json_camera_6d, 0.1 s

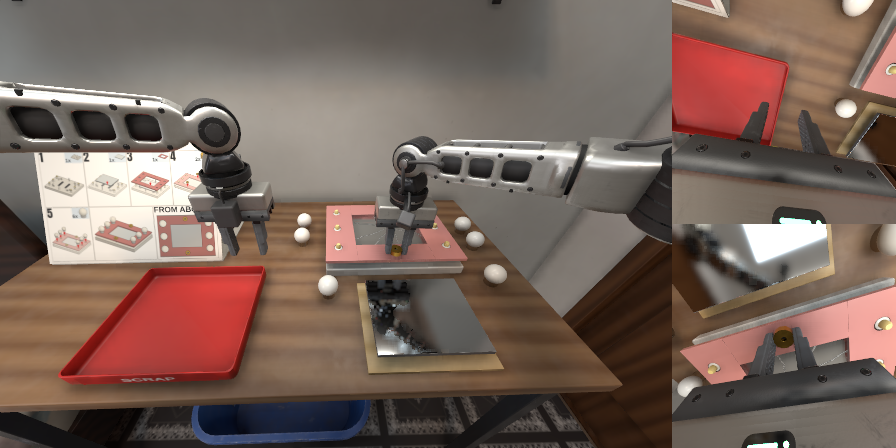R 137 54 508, 0 81 59, -100 -3 4, 25. L -161 43 413, 0 81 58, 100 -2 3, 42. Base. Head 6 36. Camera 1177, 0 -81 -58
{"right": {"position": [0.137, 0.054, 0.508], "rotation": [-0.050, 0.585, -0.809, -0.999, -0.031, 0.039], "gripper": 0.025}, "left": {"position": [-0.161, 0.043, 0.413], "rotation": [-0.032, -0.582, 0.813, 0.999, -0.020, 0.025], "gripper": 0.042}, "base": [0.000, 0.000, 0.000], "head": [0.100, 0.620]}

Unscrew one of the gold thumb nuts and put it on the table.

{"right": {"position": [0.137, 0.055, 0.507], "rotation": [0.433, 0.522, -0.735, -0.901, 0.248, -0.355], "gripper": 0.016}, "left": {"position": [-0.161, 0.044, 0.412], "rotation": [-0.031, -0.581, 0.813, 1.000, -0.019, 0.025], "gripper": 0.042}, "base": [0.000, 0.000, 0.000], "head": [0.100, 0.619]}
